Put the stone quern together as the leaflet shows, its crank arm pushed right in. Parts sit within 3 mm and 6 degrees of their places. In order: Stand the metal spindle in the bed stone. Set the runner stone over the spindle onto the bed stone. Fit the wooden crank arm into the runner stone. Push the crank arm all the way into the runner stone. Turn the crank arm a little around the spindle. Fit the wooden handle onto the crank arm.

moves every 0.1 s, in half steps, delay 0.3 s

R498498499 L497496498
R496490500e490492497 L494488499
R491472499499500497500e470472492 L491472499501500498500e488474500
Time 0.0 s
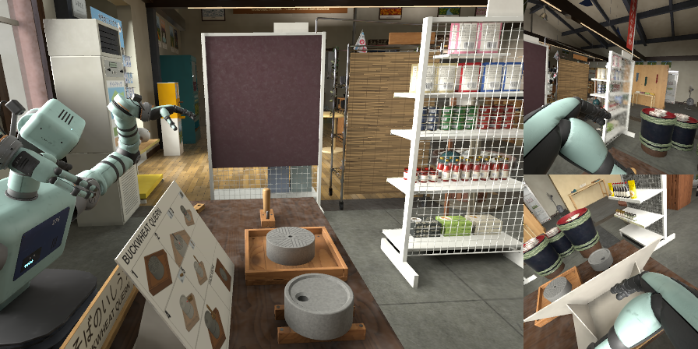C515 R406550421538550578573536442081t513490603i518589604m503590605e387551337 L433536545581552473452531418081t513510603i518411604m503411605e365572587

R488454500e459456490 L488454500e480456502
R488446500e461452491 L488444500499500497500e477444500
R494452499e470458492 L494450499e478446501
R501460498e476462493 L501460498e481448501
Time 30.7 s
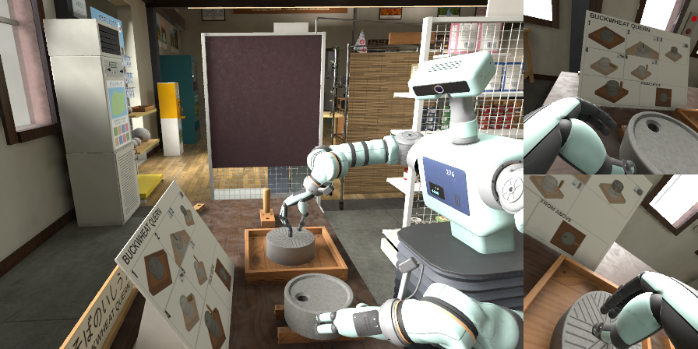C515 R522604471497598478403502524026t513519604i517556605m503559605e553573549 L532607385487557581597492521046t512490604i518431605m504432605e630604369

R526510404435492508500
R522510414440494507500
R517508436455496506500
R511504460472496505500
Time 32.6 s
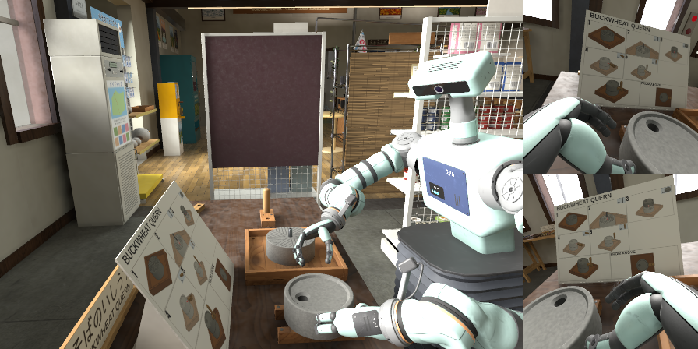C515 R530607436495557418401508511046t513510604i518568605m503569606e562598541 L532607386487557581597492521043t512490604i518431605m504437605e630604368

Lm501517485
Lm500515484
Lm500510485
Lm500505487
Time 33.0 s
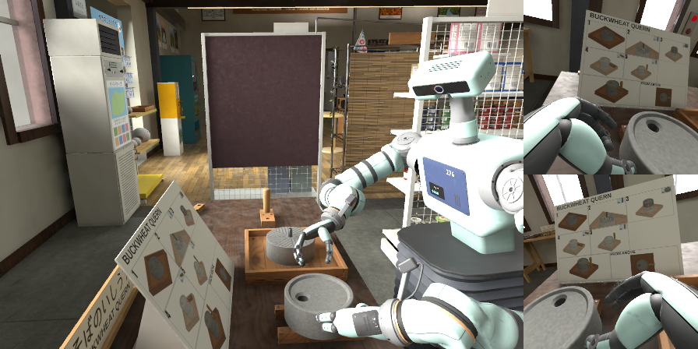C515 R530607436495557418401508511046t513510604i518568605m503569606e562598541 L532607386487557581597492521030t512490604i518431605m504463593e630604368

Lm500501490
Lm500499492
Lm500498493
Rm500495500 Lm500497493
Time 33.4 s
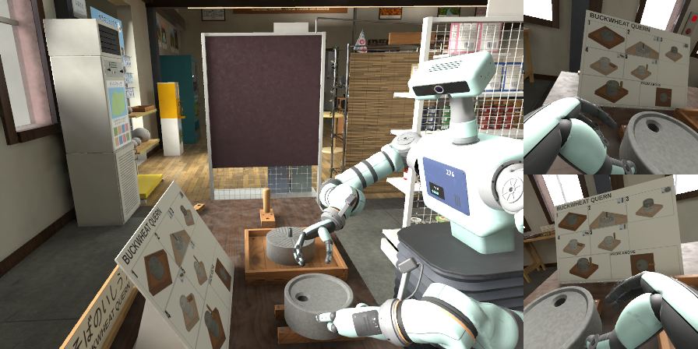C515 R530607436495557418401508511046t513510604i518568605m503569606e562598541 L532607386487557581597492521024t512490604i518431605m504475573e630604368

Rm499497501 Lm500497493
Rm500494498 Lm500497495
Rm500494498
Rm501494498
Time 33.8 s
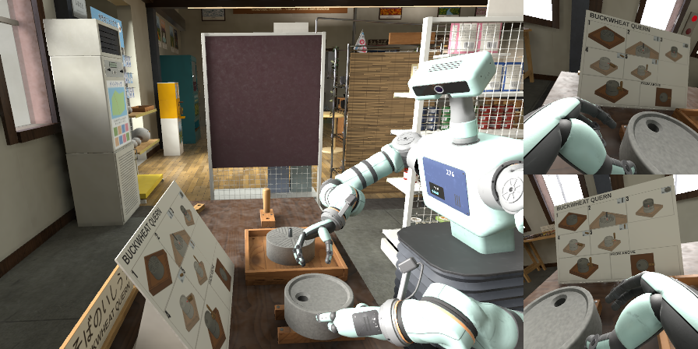C515 R530607436495557418401508511045t513510604i518568605m503566606e562598541 L532607386487557581597492521026t512490604i518431605m504472564e630604368

Rm501494498
Rm500494498
Rm500494498
Rm500495498
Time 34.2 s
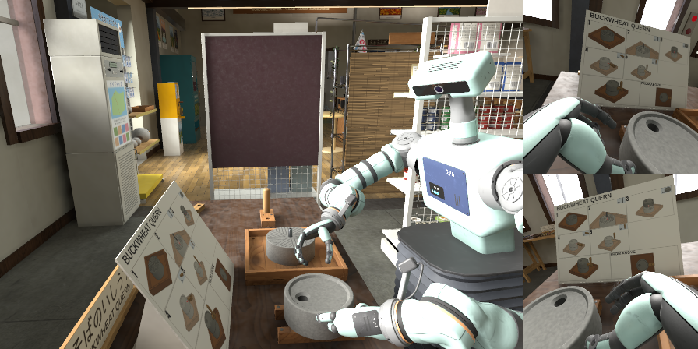C515 R530607436495557418401508511041t513510604i518568605m504559604e562598541 L532607386487557581597492521027t512490604i518431605m504470561e630604368

Rm500495497
Rm500495497
Rm500495497
Rm500495497
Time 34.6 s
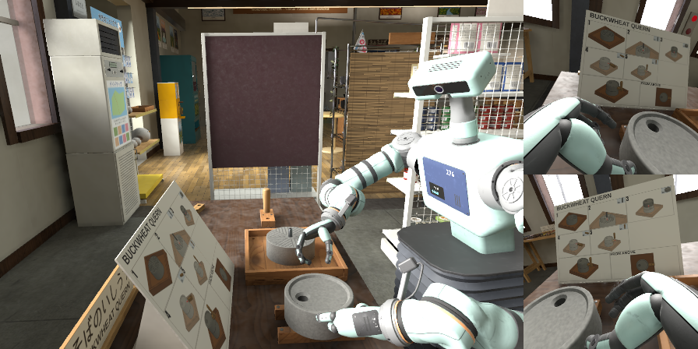C515 R530607436495557418401508511038t513510604i518568605m504553601e562598541 L532607386487557581597492521027t512490604i518431605m504470561e630604368

R502498501m500495497
R501508498m500495497 L501508505
R500522496m500495497 L500522507
R500538493m500496497e506510494 L501536510
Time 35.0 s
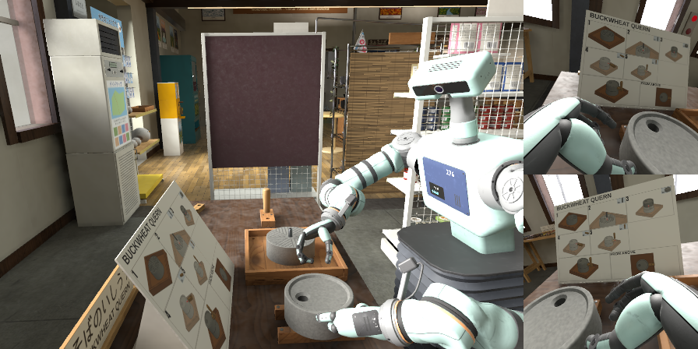C515 R530607436495557418401508511035t513510604i518568605m504546597e562598541 L532607386487557581597492521027t512490604i518431605m504470561e630604368

R501550491m501496496e508514493 L501548514
R501554491m501496496e512520491 L499554513
R501552491m500496496e513520489 L499552513
R501544491m499496496 L501544514
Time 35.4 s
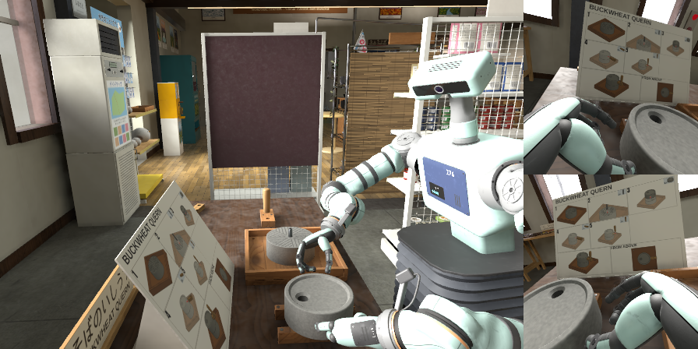C515 R530614434495557418401508511032t513510604i518568605m504541594e563600540 L532614387487557581597492521027t512490604i518431605m504470561e630606370

R501534491m499496496 L501534514
R502522489m499496496 L501522514
R501512491m500497496 L501510514
R501504491m500497496 L501502514
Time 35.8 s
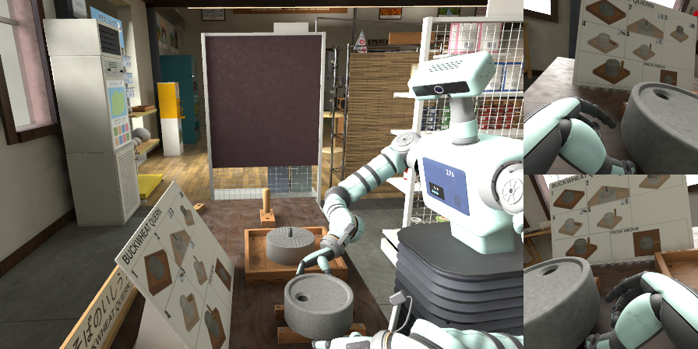C515 R529626431496557418401508511030t513510604i518569605m504536588e566605538 L531626390487557581597492521027t512490604i518431605m504470561e631613375

R502498489m500497496 L499498513
R502496489m500497496 L499496513
R502494489m500497496 L501494514
R501490491m501497495 L501490514
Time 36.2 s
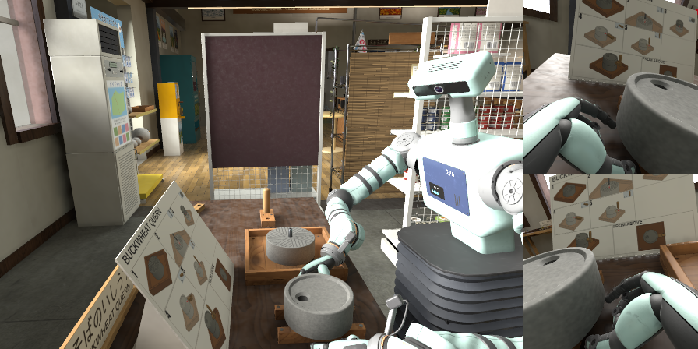C515 R529628428496557418401508511028t513510604i518569605m503532583e567606535 L531628393487557581597492521027t512490604i518431605m504470561e631615376

R500484493 L500486512
R501478494m501498495 L501478510
R503472495m501498496e493482492 L501472510t503500500
R506468497m501498496 L502468508
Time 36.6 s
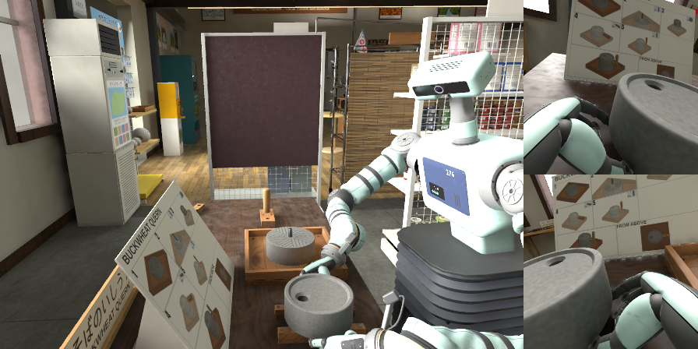C515 R529628426496557418401508511027t510509604i517569605m504528578e567606533 L531628395487557581597492521027t510490604i517431605m504470561e631615377

R507466500t506500501m500498496 L504466509499502502500t506501501i502502500
R507472500t506499501 L506472510t506502501i502503500
R505478499m500500497 L502478508
hold
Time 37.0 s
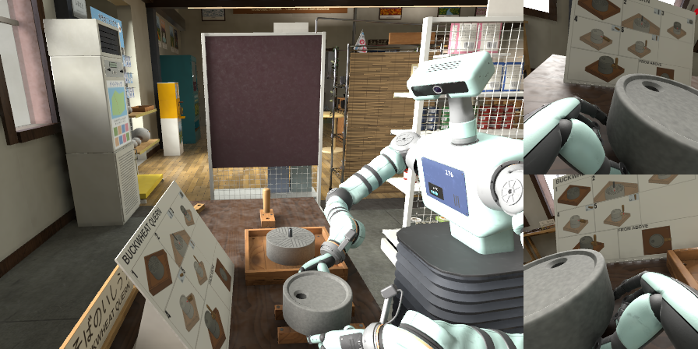C515 R528625426496558418401508511026t507510604i516570605m505526573e567604532 L530625395488557581597491521027t507490604i515429605m504470561e631613375

hold
hold
L505486507
R506484501 L504484509
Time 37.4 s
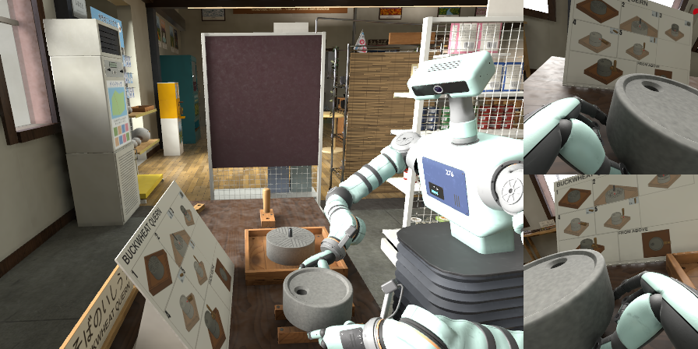C515 R528623426496558418401509511026t507509604i516570605m505526570e566603532 L530623395488557581597491521028t507491604i515429605m504470561e631612375

R505478507499498502500 L503476518501498503500
R502468517500494500500 L505466528501494503500
R498454531498490499500 L506454541499492502500
R494444543497488501500e474466545 L507444552499490502500e496498500
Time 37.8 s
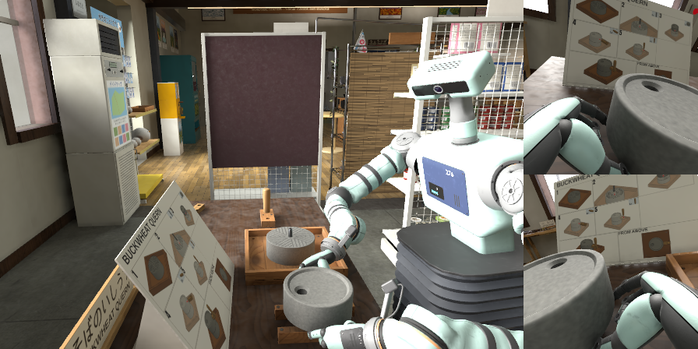C515 R529623426496558418401508511026t507509604i516570605m505526570e566603533 L530623396488557581597491521029t507491604i515429605m504470561e631612375

R492438553499484502500 L507438564499486502500
R489438563499482502500 L508440574501484503500
R488448569497480501500 L508448581501482503500
R487458574499478502500 L509456588501480503500e474512517
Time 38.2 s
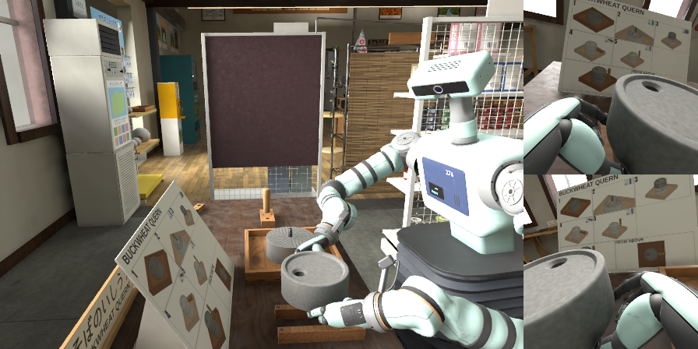C515 R526615434502558418400509504026t507509604i516570605m505526570e562599541 L531615404482558580595491529029t507491604i515429605m504470561e632612374

R486462575499478502500 L508462590501480503500e464520530
R486466575500478500500 L508466590501480503500e456520537
R486470575500478500500 L509470593499480502500e449522544
R488474576497478501500 L509476593499480502500
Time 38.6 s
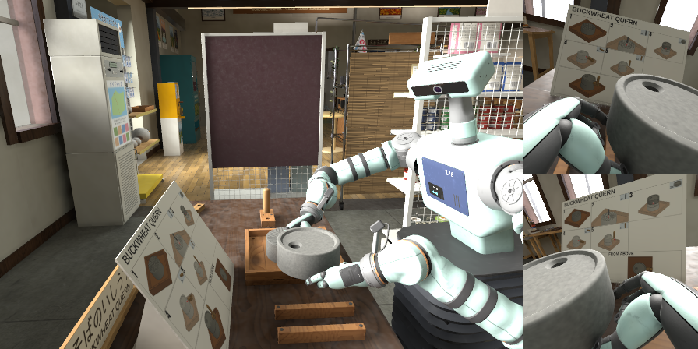C515 R522607450514558419401509489026t507509604i515570605m505526570e559591558 L531607420470558576590491542029t507491604i515429605m504470561e630612375

R488478576497478501500 L509478593501480503500
R486482575499478502500 L508482595501480503500
R486482573499478502500 L506486594499480502500
R487486571499478502500 L507488592500480500500
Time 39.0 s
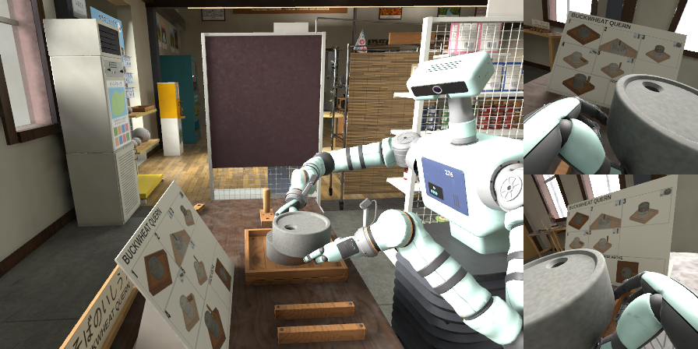C515 R518604467527557423404510474026t507509604i515571605m505526570e559580574 L531604439458558570582491556029t507491604i515430605m504470561e621617383

R488488569497478501500 L507490592500480500500
R489490567497478501500 L506492589499480502500
R493496560499482502500 L507496580501482503500e475508587
R495500548499484502500 L507500567501486503500e482502566
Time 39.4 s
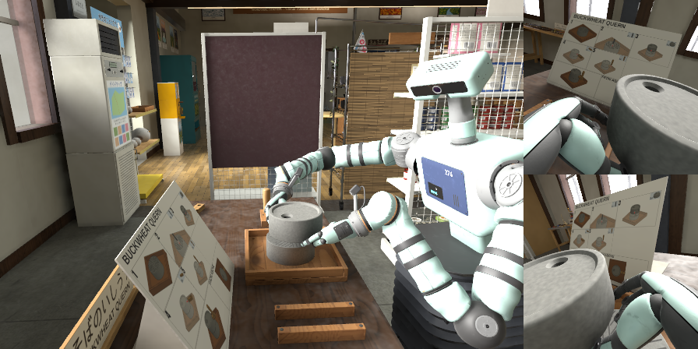C515 R513604485541557429410510457026t507509604i515571605m505526570e564579585 L531604460447559561571491570029t507492604i515430605m504470561e608625407

R498496531499488502500 L505500547499490502500e488498549
R502494517499492502500 L504498530499494502500e491498532
R506490506 L505494515e491496516
L504490505500498500500e493496505
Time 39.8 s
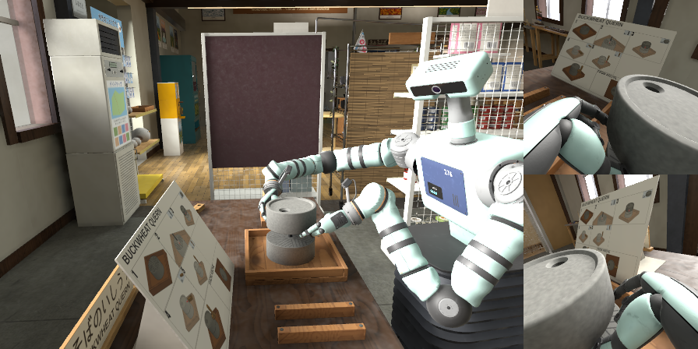C515 R511607497549557433416509447027t507509604i515571605m505526570e566582587 L531606475440558555562491578029t507492604i515430605m504470561e605627423

Le492494502
hold
R507488495 L502492501
R507492492 L503496499501500503500
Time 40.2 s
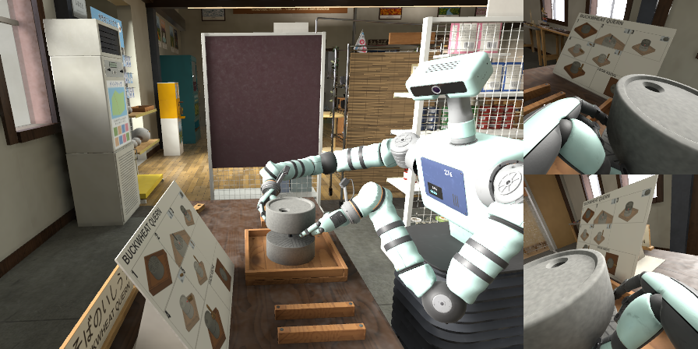C515 R510607499550557434417509445027t507509604i515571605m505526570e566583587 L531606476439559554561491579029t507492604i515430605m504470561e604627425

R506500490501500503500 L503504495
R509506489 L503508495501502503500
R508506491 L504510498
R507506492 L504510500501500503500
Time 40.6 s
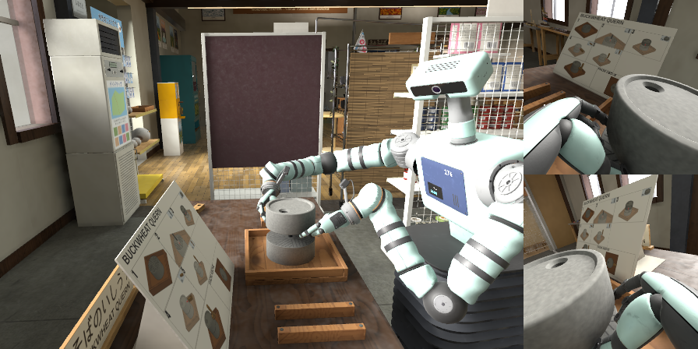C515 R510608499549557434417509445027t507509604i515571605m505526570e566583587 L531607476439558554561491579029t507492604i515430605m504470561e605627424

R507504495 L503506502
L503500502
R507492495t504500500m500500498 L502494501
hold
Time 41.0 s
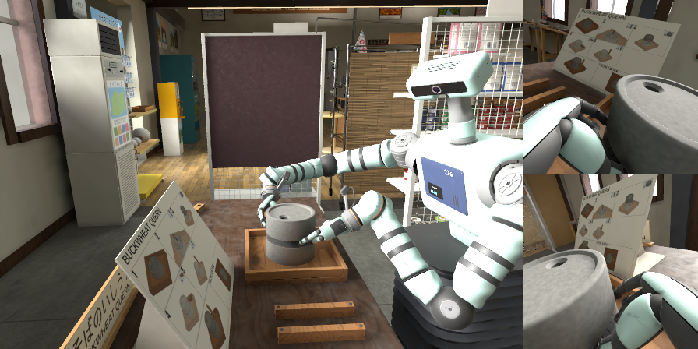C515 R510612498549557434417509445027t507509604i515571605m505526570e566585586 L531612475438557554561491579029t508492604i515430605m504470561e607628420

hold
R504492498m500501498 L503492499
R502492501 L506494497t504499500e504504505
R501492503 L508494493e511508509
R498492503 L509494492e512506507
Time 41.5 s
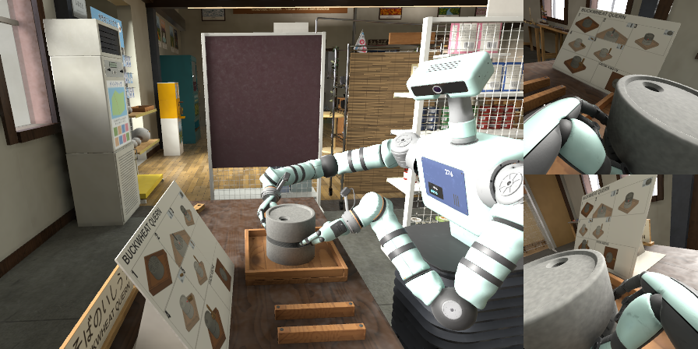C515 R510613498549557435417509445027t509509604i515571605m505526568e566586585 L531612475438557555561491578029t509492604i515430605m504470561e607628420

R498494503 L509494492
R500494504 L508496493
R500496504 L507498495
R500496504 L506498494
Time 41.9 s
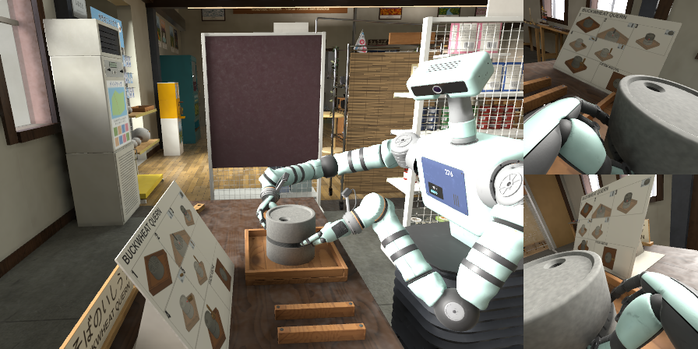C515 R509613499549557434417509445028t510508604i517570605m505527566e566586585 L532612474438557554561492578029t511492604i517430605m504470561e610630421

R498496503i500499500m500501498 L507498492
R499496502i501497500 L508498493t505498500
R497496505t501501500 L509494492t502499500
R495496509i500499500m500501498 L510496490t501499500
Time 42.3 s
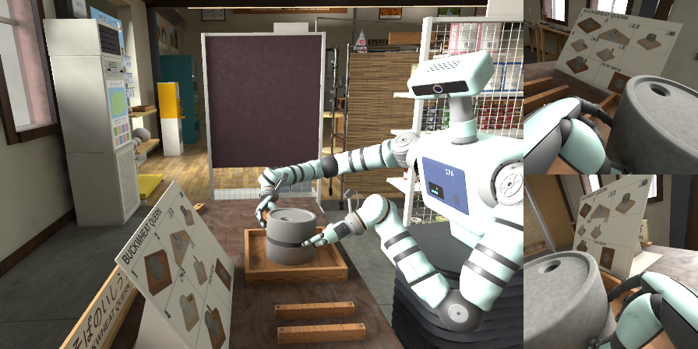C515 R509613500549557434417509445029t510508604i517571605m505527566e566586585 L533613473438557554562492578030t509492604i518430605m504470561e611630420

R491494511 L511494488
R491492511 L511492488
R497492505m500501498 L508492491
hold
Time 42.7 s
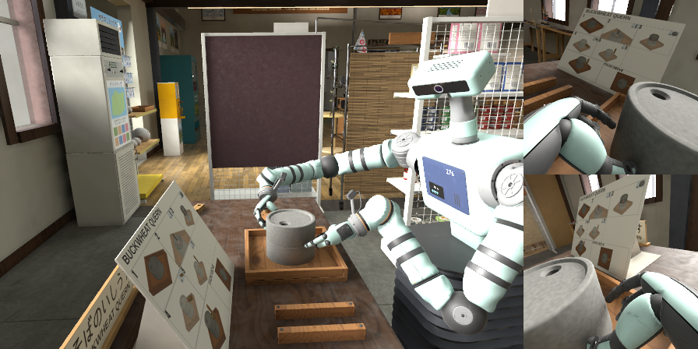C515 R507613501549557434417508445027t511508604i518569605m505528564e566586584 L535613472438557554561492579028t513491604i517432605m504470561e613631419

L503496499
Rm500501499
hold
hold
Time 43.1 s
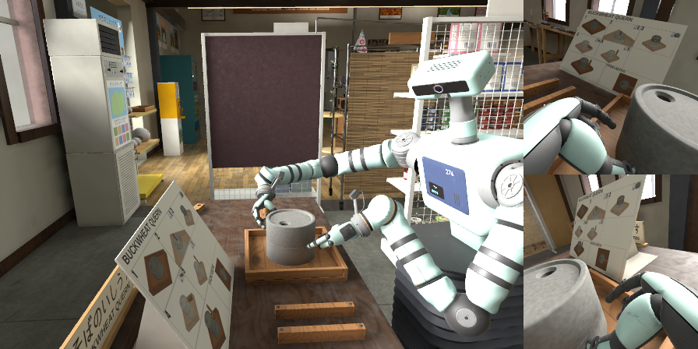C515 R506613503549557434417509445028t511509604i518569605m505529561e566586584 L536612470438557554561492579027t513491604i517432605m504470561e614632418

L502496497
R502494497
hold
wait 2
R497478505t501500500m499516533 L509478492i500499500m500484533
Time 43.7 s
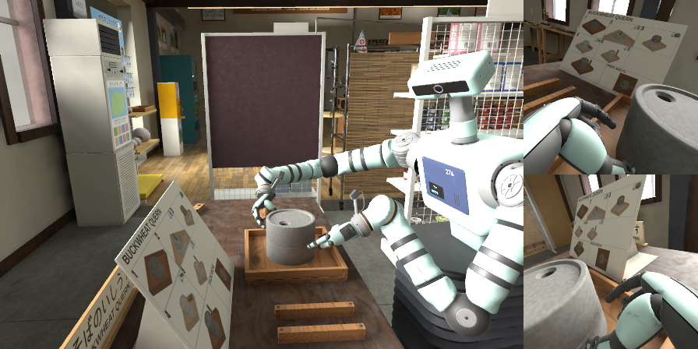C515 R506612502549557434417508445028t511509604i518569605m505530561e566586584 L536612470438557554561492579027t513491604i517432605m504470561e614632418

R493458512501498503500m499540544 L514456480m499460544e489496507
R497438526505494512500m499540538 L507436460493506500500e475486495
R505424540507490525500m499525514 L494426439480512502500m499475514e463476476
R521428547511482541500m500511503 L472432417467520504500m499490503e458456434
R538444550516476553500 L453444401458526505500e461436392
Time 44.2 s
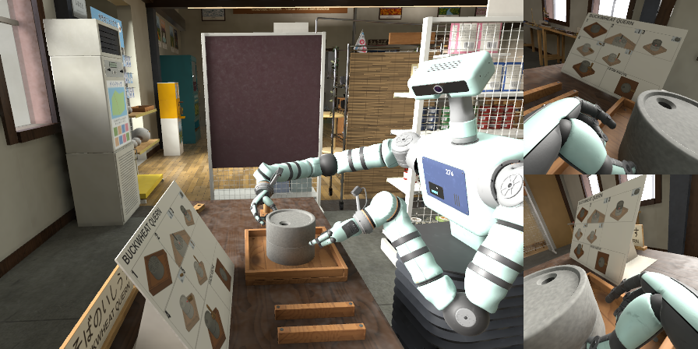C515 R504608504549558435417508445033t512509604i518569605m504540589e565584584 L538608468438557554561492579033t513491604i517431605m504460590e613631419

R545452549517474558500m500503501 L447446395455528506500m500497501e472424377
R547454550516472560500 L446448397457528507500
R547452550516472560500 L449448401458528508500
R549452551514472559500 L454454411461524507500
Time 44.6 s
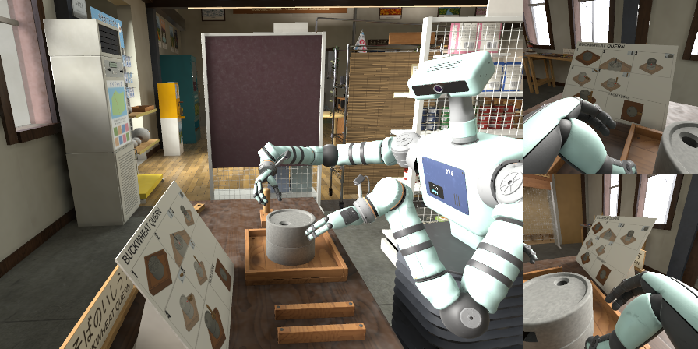C515 R508595515536575445425489435047t512509604i518569605m504569605e569576594 L532595450445568548572510568047t513491604i517431605m503432605e605622405

R548454553517472558500e554476547 L468464435471518506500
R548456553517472558500 L482476459482510503500
R549458551515472557500 L491488479490504501500
R545460549515474557500
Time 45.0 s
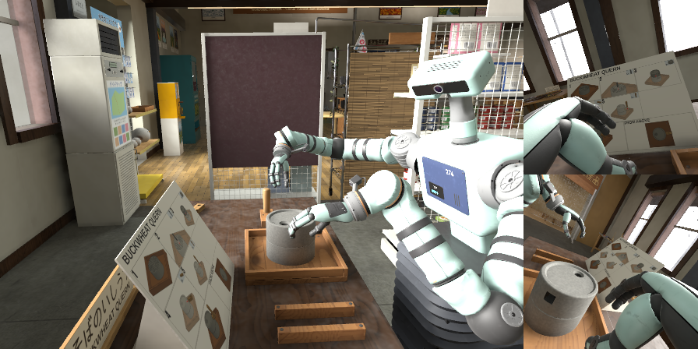C515 R516585527506591459451467419048t512509604i518569605m503570605e580572606 L521585428451580535584532544047t513491604i517431605m503431605e604605384

R537468540513480545500
R525478528508486530500
R513488514503492515500
hold
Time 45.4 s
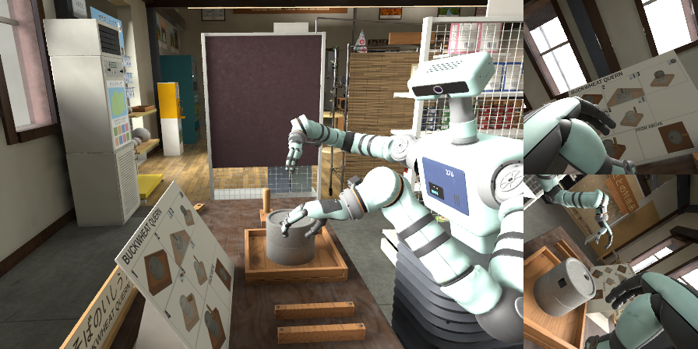C515 R525576539471590468485463408048t512509604i518569605m503570605e594567616 L518582422452582530585537537047t513491604i517431605m503431605e604601380

hold
hold
R504496500
hold
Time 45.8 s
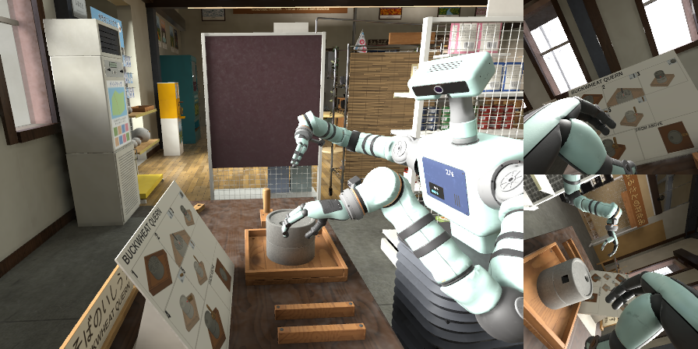C515 R527574543460586469496464407048t512509604i518569605m503570605e599568618 L518582422451582530585537537047t513491604i517431605m503431605e604602380

B499499501
B498496504
B495493508
B492489512
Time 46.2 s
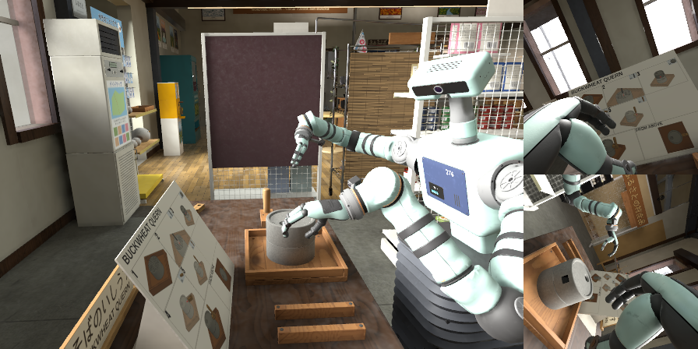C515 R528574543461586469496464407048t512509604i518569605m503570605e599567618 L518582422451582530585537537047t513491604i517431605m503431605e605602380

B490484515
B488480519
R502498504500500500500 B485477523
B483473527
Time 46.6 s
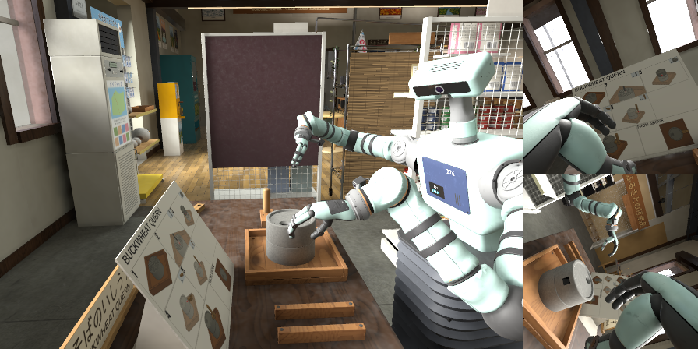C515 R528573543462586468499465406048t512509604i518569605m503570605e597567621 L523582422450582529584537540047t513491604i517431605m503431605e611602384

B481470531
B479466534
B477463537
B475459541
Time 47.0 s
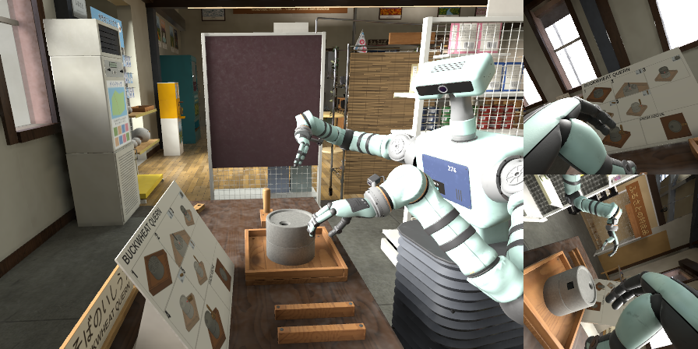C515 R530573544464587465506465407048t512509604i518569605m503570605e594567626 L533582423449582525581537546047t513491604i517431605m503431605e621602390

B474457544
R502498504 B472454546
B470451549
B469448551
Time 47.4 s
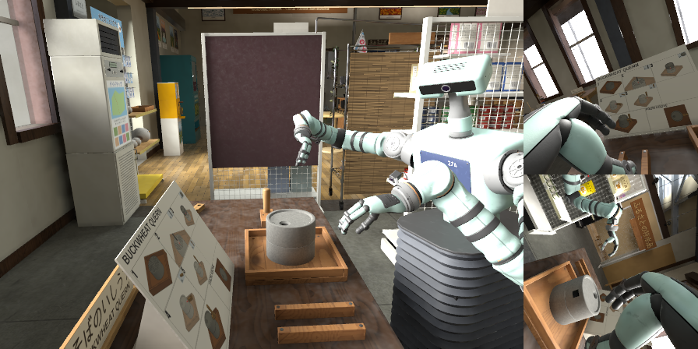C515 R533573546469587461517465408048t512509604i518569605m503570605e586567635 L550582427446582519575537555047t513491604i517431605m503431605e641602404

B468446554
B467444556
B466442557
B465441558
